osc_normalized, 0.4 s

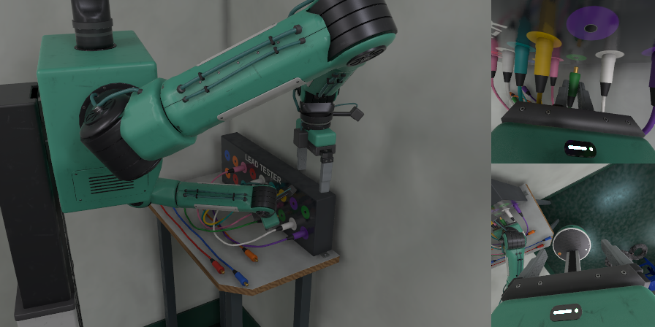R 490 -109 1220, 0 0 -100, 0 -100 0, 110. L 533 286 872, 30 63 -72, 12 -77 -63, 18. Base. Camera 20 -1059 1738, 28 86 -42, 95 -31 0

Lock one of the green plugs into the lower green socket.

[-0.002, 0.001, 0.001, 0.000, 0.000, 0.000, -1.00, 0.032, 0.033, -0.038, 0.025, -0.013, 0.047, 0.99, 0.000, 0.000, 0.000]
